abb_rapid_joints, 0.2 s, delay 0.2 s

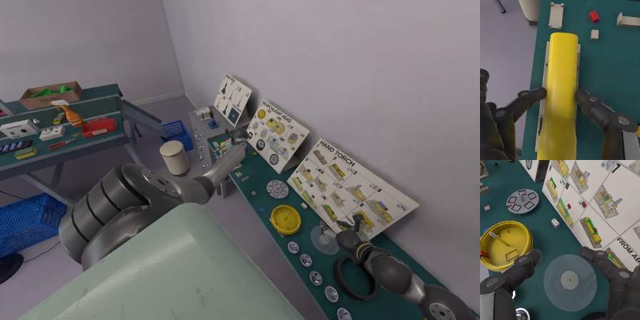R joints 39 44 -68 114 -27 -32 155, 535 -10 150, 50 59 -64, 75 -66 -1, 49, tips 0 -34 145, 23 103 129, 0 32 147, -23 100 131. L joints 24 25 2 65 38 -76 119, 579 636 81, 11 54 -84, 97 -23 -1, 35, tips 0 28 145, 23 -90 138, 0 -24 146, -23 -90 138. Torso joints 816. Base. Head 46 46. Camera 111 59 764, 48 50 -72, 72 -70 0
T_ROB_R: MoveAbsJ [39.3,44.0,-67.6,113.6,-26.9,-31.6,155.2], vmax, fine, tool0;
T_ROB_R: g_MoveTo 48.5;
T_ROB_R: Set_thumb [0.0,-33.8,145.2];
T_ROB_R: Set_index [23.0,102.6,129.1];
T_ROB_R: Set_middle [0.0,32.4,146.9];
T_ROB_R: Set_ring [-23.0,100.4,131.2];
T_ROB_L: MoveAbsJ [24.1,25.0,2.0,65.0,37.8,-75.5,118.7], vmax, fine, tool0;
T_ROB_L: g_MoveTo 35.2;
T_ROB_L: Set_thumb [0.0,28.5,145.2];
T_ROB_L: Set_index [23.0,-90.1,138.2];
T_ROB_L: Set_middle [0.0,-24.4,146.2];
T_ROB_L: Set_ring [-23.0,-90.3,138.1];
Set_torso [816.5];
Set_base [0.0,0.0,0.0];
Set_head [45.7,46.1];

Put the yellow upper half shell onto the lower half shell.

T_ROB_R: g_MoveTo 49.0;
T_ROB_R: Set_thumb [0.0,-33.7,145.3];
T_ROB_R: Set_index [23.0,102.9,128.4];
T_ROB_R: Set_middle [0.0,31.8,147.0];
T_ROB_R: Set_ring [-23.0,102.7,129.0];
T_ROB_L: MoveAbsJ [23.7,24.2,4.3,64.6,36.1,-73.9,118.0], vmax, fine, tool0;
T_ROB_L: g_MoveTo 20.2;
T_ROB_L: Set_thumb [0.0,25.3,144.7];
T_ROB_L: Set_index [23.0,-90.2,138.1];
T_ROB_L: Set_middle [0.0,-19.6,145.1];
T_ROB_L: Set_ring [-23.0,-90.6,137.9];
Set_base [0.0,-0.1,0.0];
